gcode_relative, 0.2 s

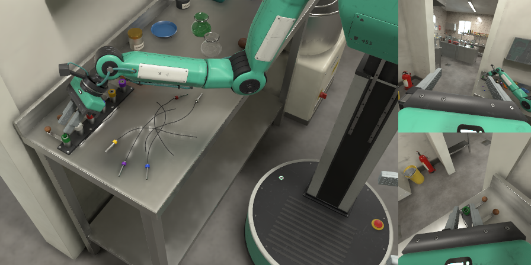R 497 -684 936, 67 -30 -68, -42 -91 -1, 27. L 576 66 1306, 35 -93 -7, -94 -35 -2, 110. Camera 909 -22 1782, -53 -32 -78, -52 85 0

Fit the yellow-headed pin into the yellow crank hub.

T1 G91 G1 X-2.9 Y1.4 Z6.7
T2 G91 G1 X-0.1 Y0.4 Z0.0
